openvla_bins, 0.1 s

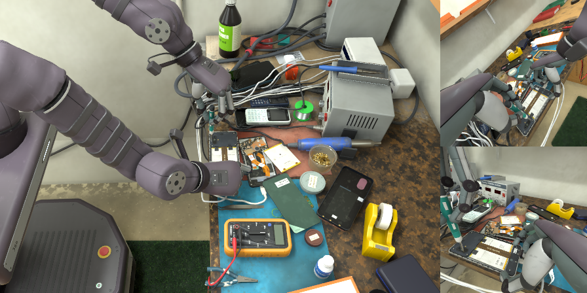R 8 68 913, 3 16 99, 100 -7 -2, 38, tips 15 5 134, 15 82 135, 7 35 80, -9 32 70, -22 32 62. L -23 -70 896, 0 68 73, -92 -28 26, 3, tips 15 -33 139, 24 -49 140, 7 -54 141, -9 -29 61, -22 -33 54. Camera 1549, 1 -63 -78

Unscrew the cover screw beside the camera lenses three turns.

128 128 128 128 128 128 80 128 128 128 128 128 128 128 128 128 128 128 128 128 128 128 128 128 128 127 145 149 0 128 128 128 128 128 128 128 128 128 128 128 128 128 128 128
